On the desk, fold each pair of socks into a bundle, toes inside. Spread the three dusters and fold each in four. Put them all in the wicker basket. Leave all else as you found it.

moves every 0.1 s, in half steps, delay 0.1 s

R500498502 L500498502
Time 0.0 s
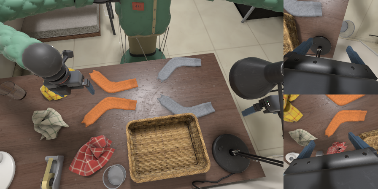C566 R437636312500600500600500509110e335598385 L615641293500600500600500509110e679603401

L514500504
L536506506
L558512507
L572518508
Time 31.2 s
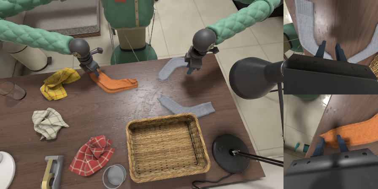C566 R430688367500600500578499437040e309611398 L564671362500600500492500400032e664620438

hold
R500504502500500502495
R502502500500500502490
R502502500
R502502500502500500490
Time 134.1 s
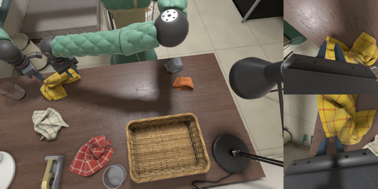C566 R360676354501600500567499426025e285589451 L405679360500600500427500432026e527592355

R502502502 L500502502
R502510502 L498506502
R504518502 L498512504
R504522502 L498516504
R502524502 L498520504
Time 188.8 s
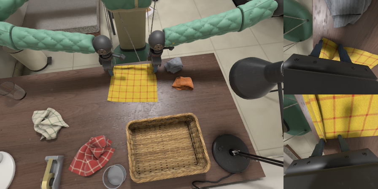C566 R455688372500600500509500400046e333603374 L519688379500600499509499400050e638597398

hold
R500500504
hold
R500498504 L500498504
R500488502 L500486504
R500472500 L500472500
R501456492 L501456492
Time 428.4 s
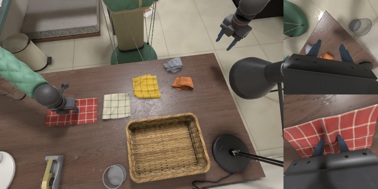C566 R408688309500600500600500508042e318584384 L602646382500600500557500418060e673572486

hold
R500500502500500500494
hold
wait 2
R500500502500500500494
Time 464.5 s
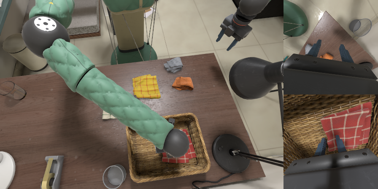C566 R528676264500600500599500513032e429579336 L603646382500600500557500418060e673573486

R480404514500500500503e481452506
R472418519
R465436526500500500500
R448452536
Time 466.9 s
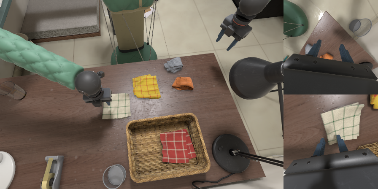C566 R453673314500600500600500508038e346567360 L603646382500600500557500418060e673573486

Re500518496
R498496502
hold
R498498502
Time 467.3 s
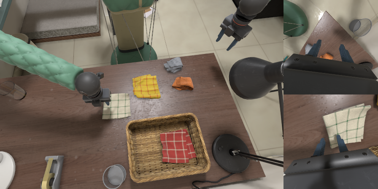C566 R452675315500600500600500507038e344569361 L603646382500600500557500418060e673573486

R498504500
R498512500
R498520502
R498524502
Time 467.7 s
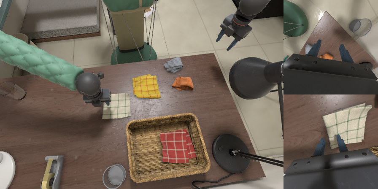C566 R452677315500600500600500507038e345571360 L603646382500600500557500418060e673573486

R498526502
R498528502
R498528502
R498524502
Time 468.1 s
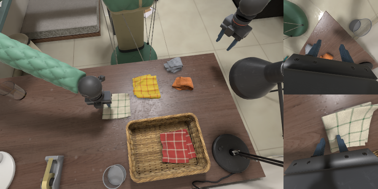C566 R452683315500600500600500507038e346574359 L603646382500600500557500418060e673573486

R498520500
R498514500
R498508502
hold
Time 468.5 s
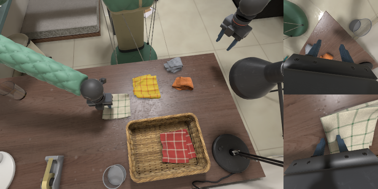C566 R452688315500600500600500507038e347576358 L603646382500600500557500418060e673573486

R498498502500500500503
R498498502500500500503
hold
hold
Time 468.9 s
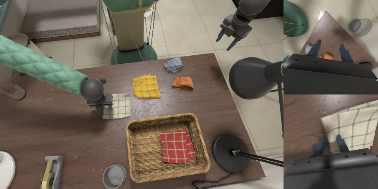C566 R452688315500600500600500507041e347576359 L603646382500600500557500418060e673573486

hold
R502500500500500500492
R506500501500500500486
R508500503e522498486
R506500503500500500489e519498488
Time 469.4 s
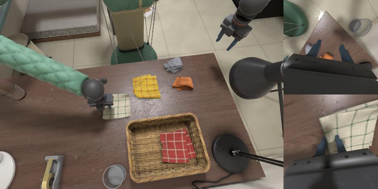C566 R453688315500600500600500507027e348575358 L603646382500600500557500418060e673573486

R506498503
R506500503500500500493
R506500503
R506500503500500500495
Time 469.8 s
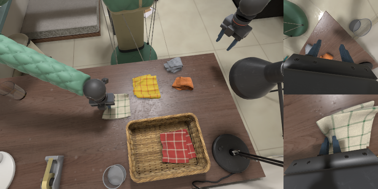C566 R454688315500600500600500507013e349575357 L603646382500600500557500418060e673573486

R506500503
R504498502
R502498502
R500500502500500500495
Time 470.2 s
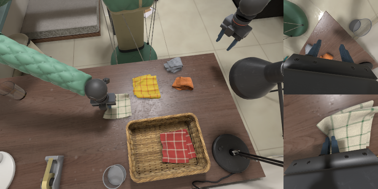C566 R456688315500600500600500507007e350575356 L603646382500600500557500418060e673573486

hold
hold
hold
R500482502500500496500
R502464502501500490500
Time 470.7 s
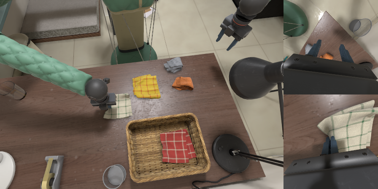C566 R456687315501600500600499507003e350575357 L603646382500600500557500418060e673573486

R504446500500500482500
R508434501500498478500
R516424502501498474500e469494523
R524420501503498472500e471494521
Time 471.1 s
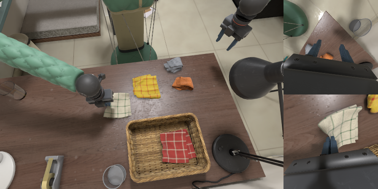C566 R458674315516599501598484508003e341573362 L603646382500600500557500418060e673573486

R528418497503498470500e474502519
R527420497503498472500e480502516
R527418493503498476500e487496511
R525412489502498478500e491496507
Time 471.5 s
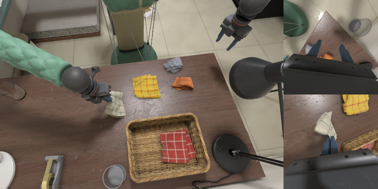C566 R464657314535594503593465509003e336572367 L603646382500600500557500418060e673573486

R528412485502500480500e498494502
R530414483500500480500e509496495
R533420480500498480500e511498491
R533428478502498480500e518502486
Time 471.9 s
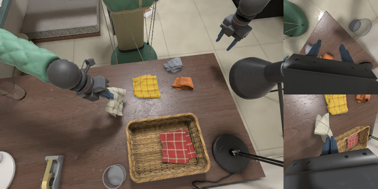C566 R471639310547588505587452509003e335570368 L603646382500600500557500418060e673573486

R535444476502498482500
R541458474502498486500
R548466469501500490500
R552472464501500492500
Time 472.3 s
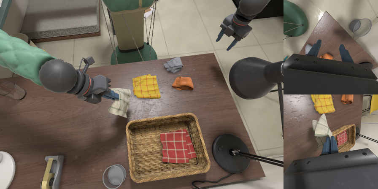C566 R480630304556583507582444509003e340570364 L603646382500600500557500418060e673573486

R559474460499498494500e561498457
R563478457498498496500e570498454
R570480454498498496500e576502452
R570484454501498494500e580508453
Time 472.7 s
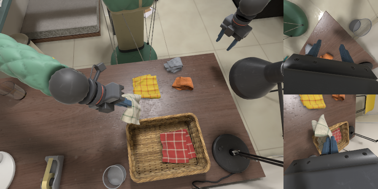C566 R494625294558581507580441510003e353569356 L603646382500600500557500418060e673573486

R570488454501500494500
R567490455498500496500
R565496455
R564500453500500498500
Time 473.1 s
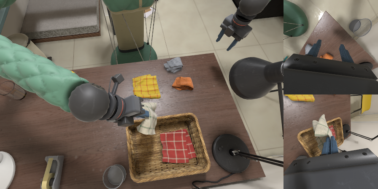C566 R509624284560579508579439511003e368570348 L603646382500600500557500418060e673573486

R564506451e591516464
R566508449e594516466
R565510455e590520472
R563514461e589528474
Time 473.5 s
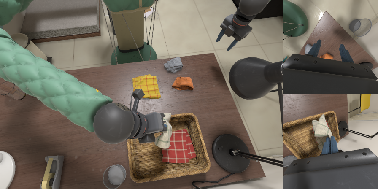C566 R523626273561579509578439510003e385572341 L603646382500600500557500418060e673573486

R562516469e587526478
R557518478e578524483
R556528486
R553538494
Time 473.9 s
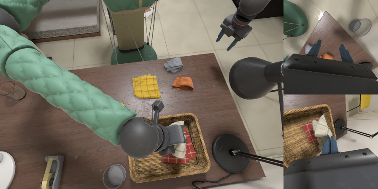C566 R536631268561579509578439510003e400576338 L603646382500600500557500418060e673572486

R549546497
R542550501
R532546502
R524536503
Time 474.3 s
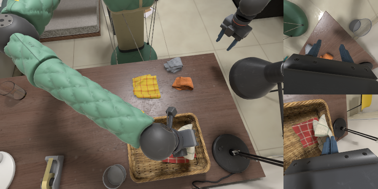C566 R546642267561579509578439510003e409582336 L603646382500600500557500418060e673572486

R512520503
hold
hold
hold
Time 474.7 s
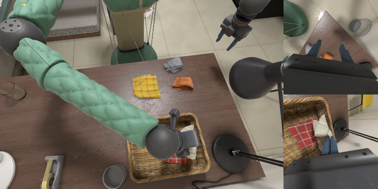C566 R548645267561579508578439510003e411584336 L603646382500600500557500418060e673572486

hold
hold
hold
hold
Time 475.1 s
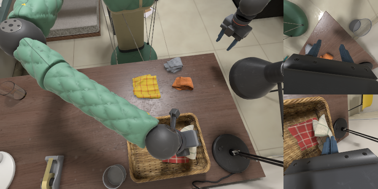C566 R548645267561579508578439510003e411584336 L603646382500600500557500418060e673572486

hold
hold
hold
hold
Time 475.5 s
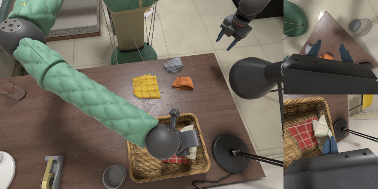C566 R548645267561579508578439510003e411584336 L603646382500600500557500418060e673572486

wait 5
R504504502
R512512503
R514520504e534518498 Le499498490
R508524503
R496528502498500498500
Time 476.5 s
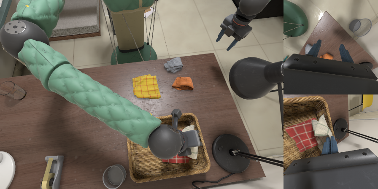C566 R550649268561579509578439510003e414585336 L603646382500600500557500418060e673572486

R484532500498500496500
R474528497501500494500
R468520494501500494500
R464516494
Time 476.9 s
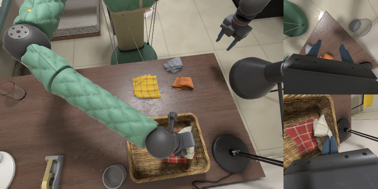C566 R547656267563577508577437510003e409591336 L603646382500600500557500418060e673572486

R464512496500500496500
R460512494
R460516494
R462520496
